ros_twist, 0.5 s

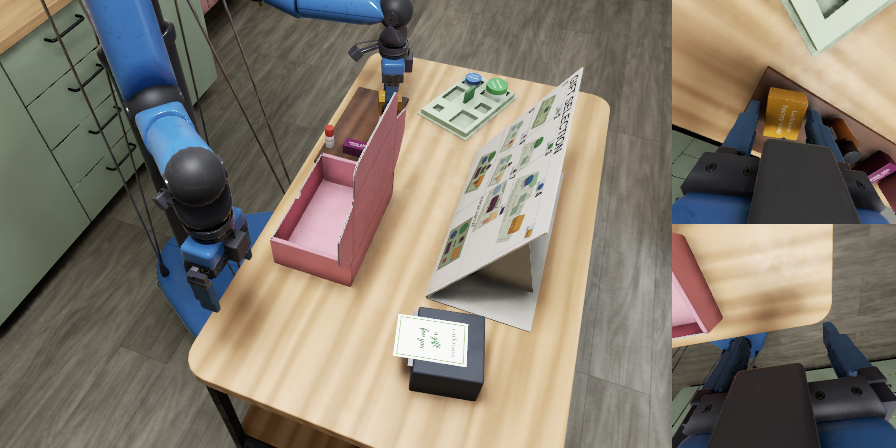R 342 -450 166, 0 0 -100, 0 -100 0, 94. L 395 228 37, 0 0 -100, 35 -94 0, 60. Base. Camera 694 -829 880, -25 58 -77, 93 37 -2

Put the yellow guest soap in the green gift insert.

right_twist: {linear: {x: 0.000, y: 0.000, z: 0.000}, angular: {x: 0.00, y: 0.00, z: 0.00}}
right_gripper: {position: 0.094}
left_twist: {linear: {x: 0.000, y: 0.000, z: -0.002}, angular: {x: 0.00, y: 0.00, z: 0.00}}
left_gripper: {position: 0.020}
cmd_vel: {linear: {x: 0.000, y: 0.000}, angular: {z: 0.000}}
